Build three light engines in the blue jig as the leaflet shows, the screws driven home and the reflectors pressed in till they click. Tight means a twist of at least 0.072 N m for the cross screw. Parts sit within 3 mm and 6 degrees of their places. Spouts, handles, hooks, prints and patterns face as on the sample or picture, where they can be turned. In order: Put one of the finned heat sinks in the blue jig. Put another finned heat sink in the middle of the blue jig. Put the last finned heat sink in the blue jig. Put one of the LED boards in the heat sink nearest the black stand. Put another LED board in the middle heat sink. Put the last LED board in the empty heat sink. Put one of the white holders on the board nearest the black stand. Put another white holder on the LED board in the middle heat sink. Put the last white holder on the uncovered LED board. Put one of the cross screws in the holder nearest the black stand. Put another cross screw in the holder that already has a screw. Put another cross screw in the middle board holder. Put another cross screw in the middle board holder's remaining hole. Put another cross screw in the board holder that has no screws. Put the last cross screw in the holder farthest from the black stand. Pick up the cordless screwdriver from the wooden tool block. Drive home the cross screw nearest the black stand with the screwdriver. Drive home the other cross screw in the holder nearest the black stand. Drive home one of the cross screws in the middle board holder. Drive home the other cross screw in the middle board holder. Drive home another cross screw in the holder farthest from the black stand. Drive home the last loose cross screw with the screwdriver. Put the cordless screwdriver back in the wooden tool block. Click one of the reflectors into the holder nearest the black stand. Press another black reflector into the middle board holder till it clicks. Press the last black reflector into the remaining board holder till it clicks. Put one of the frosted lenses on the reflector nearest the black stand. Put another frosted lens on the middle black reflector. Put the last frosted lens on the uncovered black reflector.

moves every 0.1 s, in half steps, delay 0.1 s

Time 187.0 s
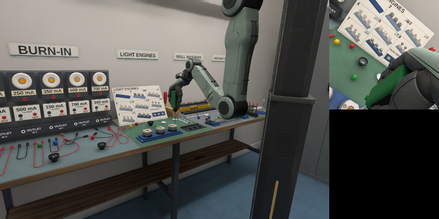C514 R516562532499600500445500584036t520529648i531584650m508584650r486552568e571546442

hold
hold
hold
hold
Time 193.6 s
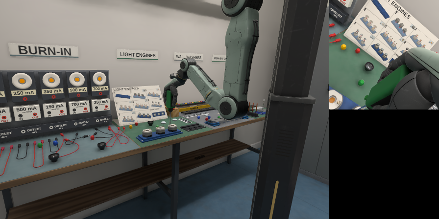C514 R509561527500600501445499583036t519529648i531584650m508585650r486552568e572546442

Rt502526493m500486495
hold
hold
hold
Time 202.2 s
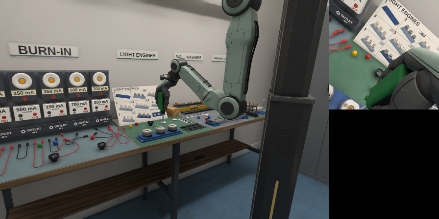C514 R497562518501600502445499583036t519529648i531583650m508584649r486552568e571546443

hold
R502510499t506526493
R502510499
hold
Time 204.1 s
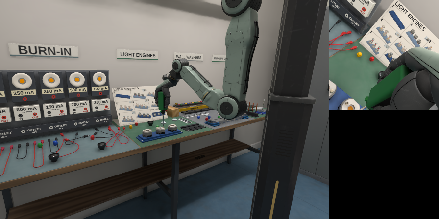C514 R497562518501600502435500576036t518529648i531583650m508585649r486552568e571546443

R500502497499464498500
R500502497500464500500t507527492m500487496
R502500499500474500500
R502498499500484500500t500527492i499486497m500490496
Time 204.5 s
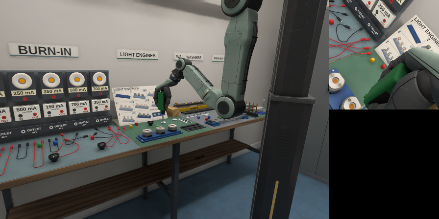C514 R497562518501600502416500554036t527528649i531584650m507582649r486552568e570546445

R500492500
R500486500t498527492
R496480498497510500500
R492478496497520500500t498527492
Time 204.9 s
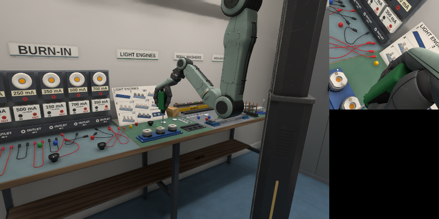C514 R497561518501600502412500548036t527529649i531584650m508582649r486552568e569546446

R488478494500528500500
R483482490500532500500
R479488488498534501500t499527492
R478492489498536501500
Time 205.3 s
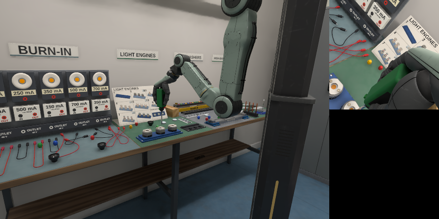C514 R495557516502600501423501564036t524529649i531584650m508583649r486552568e568546447

R480498489500534500500t498526492
R480500489500532500500
R488500494500520500500
R495498496
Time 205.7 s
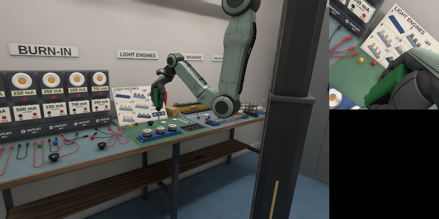C514 R490556514502600500443501582036t522529648i531584650m508584649r486552568e566546447

hold
hold
R500510503
R497522507
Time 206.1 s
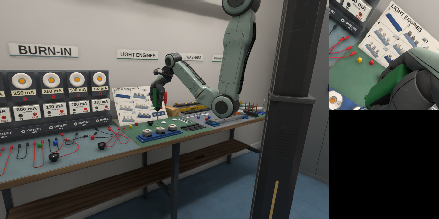C514 R489556514502600500445501584036t522529648i531584650m508584649r486552568e566546448

R498524504
R498516501t499526493i499487497m500487496
R502514499
R502514499
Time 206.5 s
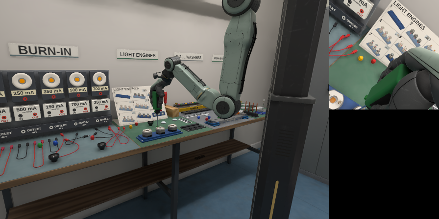C514 R489561514502600500445501584036t521529648i531584650m508584649r486552568e567546446

R502516499
R502518499
hold
hold
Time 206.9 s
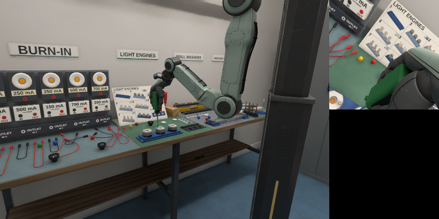C514 R489561514501600500445500584036t519529648i531583650m508585649r486552568e568546446

hold
hold
hold
Rt503526492m499486495
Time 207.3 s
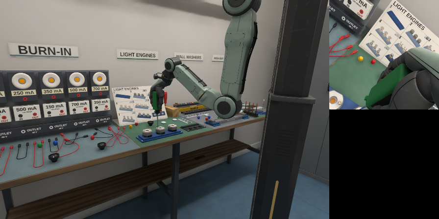C514 R489561515501600500445500584036t519529648i531583650m508585649r486552568e568546446

hold
R502516499
hold
hold
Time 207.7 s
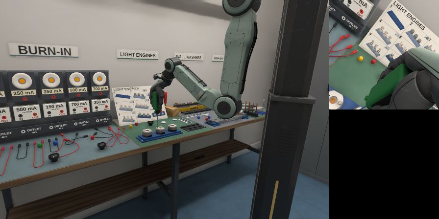C514 R489561515501600500445500584036t519529648i531583650m508585649r486552568e568546446

hold
hold
hold
hold
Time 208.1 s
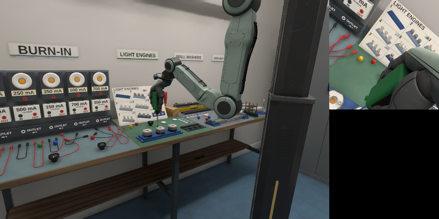C514 R489562515501600500445500584036t519529648i531583650m508585649r486552568e568546446

R502514499
hold
hold
hold
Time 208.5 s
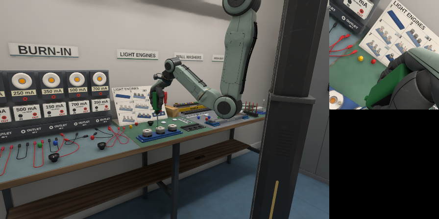C514 R489562515501600500445500584036t519529648i531583650m508585649r486552568e568546446

hold
hold
R502512499
Rt504526493
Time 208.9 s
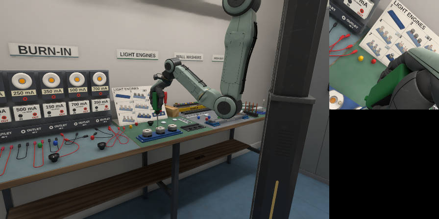C514 R489562515501600500445500584036t519529648i531583650m508585649r486552568e568546446

hold
hold
hold
Rt507527493i498489497
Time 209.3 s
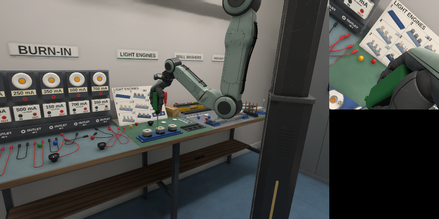C514 R489562515501600500445500583036t517529648i531582650m508585649r486552568e568546446

hold
hold
R503512500t512528493i498492498m498484495
hold
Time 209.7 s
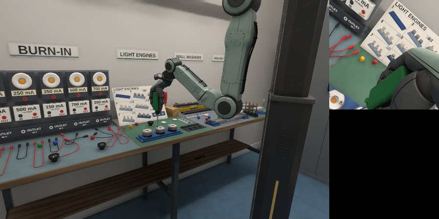C514 R489562514500600500443500582036t514528648i531580649m509585649r486552568e568546446

Rt514528493
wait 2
R503508500500490497500
R503502500500474497500t515528492
R502502499499468498500
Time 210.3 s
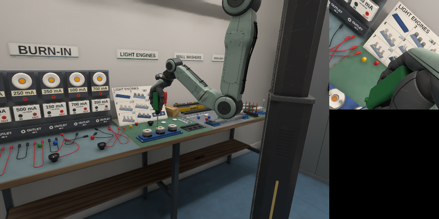C514 R489562514501600500437501578036t516528648i531582650m509585649r486552568e568546446

R499502498500466500500
R499502498500464500500
R500502497500464500500t507528492i499488497m499487495
R500500497500474500500
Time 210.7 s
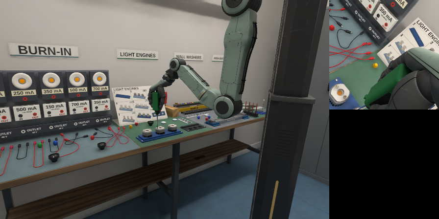C514 R489562514501600500418501557036t524528648i531584650m508583649r486552568e568546446

R499498498500484500500t502527493i499486497m499488496
R500492500
R500486500500500500500t499527493
R495478496500510500500
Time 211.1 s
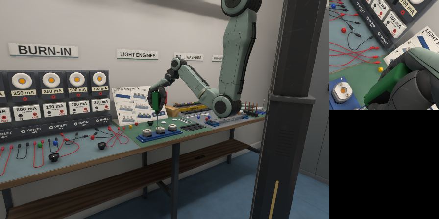C514 R489561514501600501412501548036t526529649i531585650m507583649r486552568e567546448

R487474492500520500500
R481476487500528500500
R476482483501532502500t499527492
R473488482501534502500
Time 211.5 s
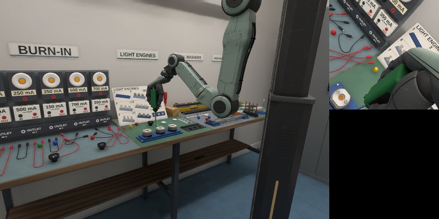C514 R486557512501600500421501562036t525529649i531584650m507583649r486552568e565546449

R472494481501536502500
R473500482498534501500t499527492m500488496
R474502484498530501500
R485500489501518502500
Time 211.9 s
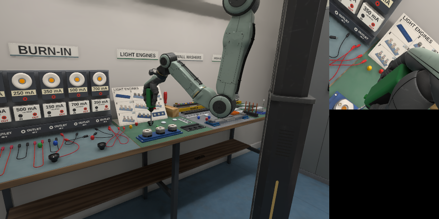C514 R480556508500600500440500580036t523529649i531584650m507583649r486552568e563546449

Rt499526492
R502498499500500500500
R500498500
R500500500
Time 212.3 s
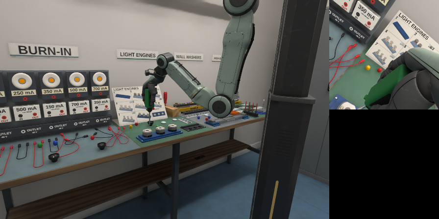C514 R478556507500600501445499583036t522528649i531584650m508584650r486552568e562546449

R503512500
R506522498
R506520498t499527492i499488497
R502514499
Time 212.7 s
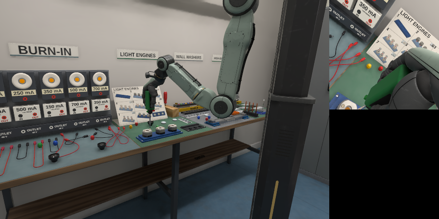C514 R479560507500600501444500583036t521528649i531583650m508584650r486552568e564546448

R500514500
R500514500
R502516499
R502518499
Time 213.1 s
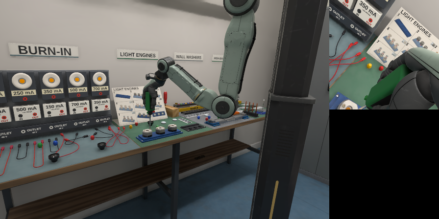C514 R479561507499600501444499583036t519529648i531583650m508585650r486552568e565546447

hold
hold
hold
hold
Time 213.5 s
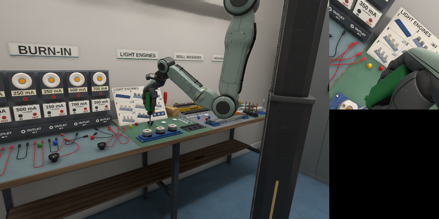C514 R479561507499600501444499583036t518529648i531583650m508585649r486552568e565546447

hold
hold
hold
R502516499
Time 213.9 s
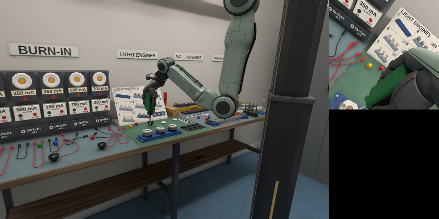C514 R479561507499600501444499583036t518529648i531583650m508585649r486552568e565546447

hold
hold
Rt503526493
hold
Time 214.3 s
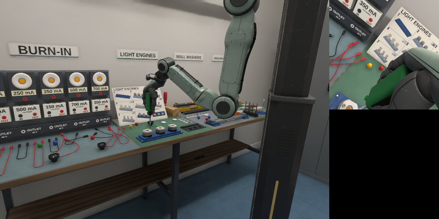C514 R479562507499600501444499583036t518529648i531583650m508585649r486552568e566546447

hold
hold
hold
hold
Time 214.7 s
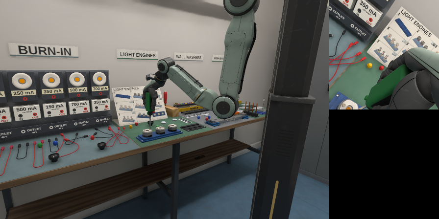C514 R479562507499600501444499583036t519529648i531583650m508585649r486552568e566546447

hold
hold
hold
hold
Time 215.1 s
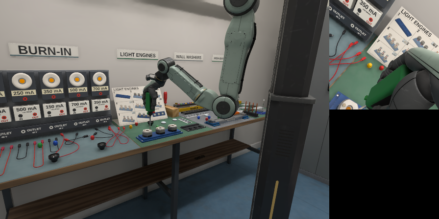C514 R479562507499600501444499583036t519529648i531583650m508585649r486552568e566546447

hold
hold
R500512500
hold
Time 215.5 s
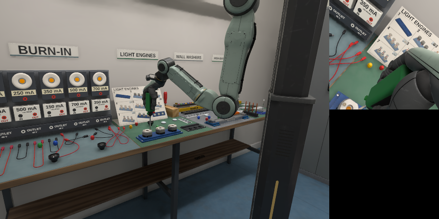C514 R479562507500600501444499583036t519529648i531583650m508585649r486552568e566546447

Rt504527492m500486495
hold
R500512500499502498500
Rt507527493
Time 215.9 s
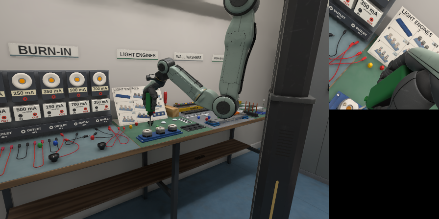C514 R479562507500600501444499583036t516528648i531582650m509585649r486552568e566546447

hold
hold
Rt510528492i498492498m498485495
Rt512528492
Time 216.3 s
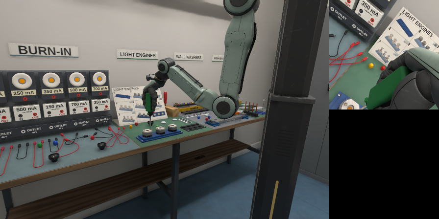C514 R479562507499600500443499582036t514528648i532580649m510585649r486552568e566546447

hold
hold
R502506503500490497500t513528492
R502502503500474497500
R502502503500468497500t513528492i498491498
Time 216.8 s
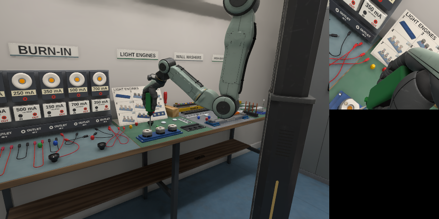C514 R479562507500600500437499578036t517528648i531581649m509585649r486552568e566546447

R501502502502464499500
R500502500500464500500
R499502498500466500500t505528492i498488497m499487496
R498500501500472500500t502527493i499487497m499488496
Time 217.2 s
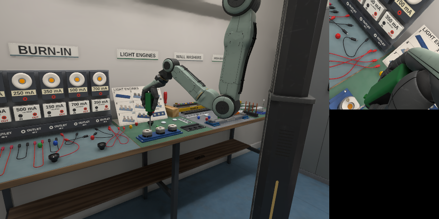C514 R479562507500600501418499557036t525528648i531584650m508583649r486552568e566546447

R498498501500482500500
R500492500t498527493i499486497
R500488500
R496480498500510500500
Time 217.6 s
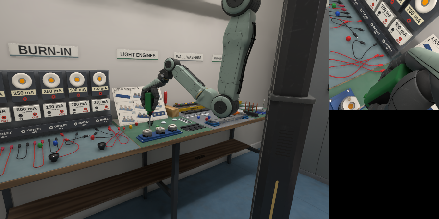C514 R479561507500600501412499547036t525529649i531584650m508583649r486552568e566546448

R493476493499520498500
R488478489502528499500t499527492
R481482487502534499500
R477486485502536499500
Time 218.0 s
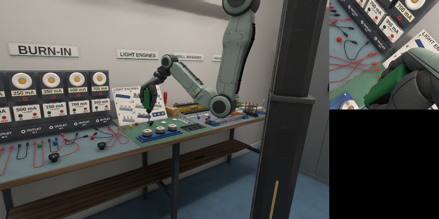C514 R477557506501600501421500561036t524528649i530584650m507583649r486552568e564546449

R477492485502536499500t498527492i499487497
R478498483500536497500
R480500485499532498500
R486500490500518500500
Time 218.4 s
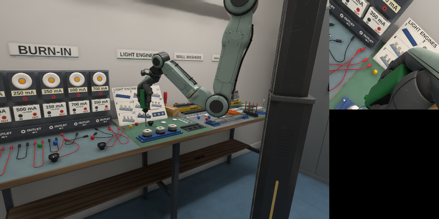C514 R472556502502600501441500581036t521529649i531584650m507584649r486552568e559546450

hold
hold
R503498500500500500500
hold
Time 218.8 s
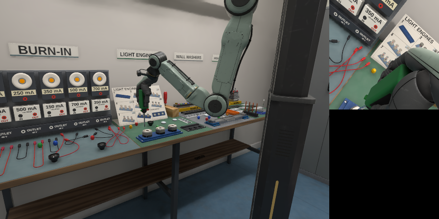C514 R471556501503600501445500584036t521529649i531584650m507584649r486552568e557545450

R499500498
R497510500t499527492
R497522502
R498522504
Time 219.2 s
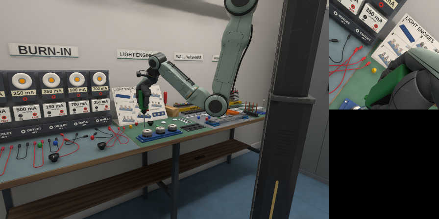C514 R470558501503600501445500584036t520529648i531584650m508584649r486552568e557545450

R501516502
R502512499
R502514499
R502516499
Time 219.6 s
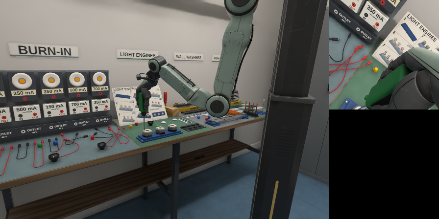C514 R470561502502600502445500584036t520529648i531584650m508585649r486552568e559546449

R502518499
hold
hold
R502516499
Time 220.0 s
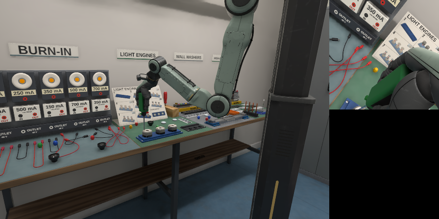C514 R470561502502600502445499584036t519529648i531583650m508585649r486552568e559546449

hold
hold
hold
hold
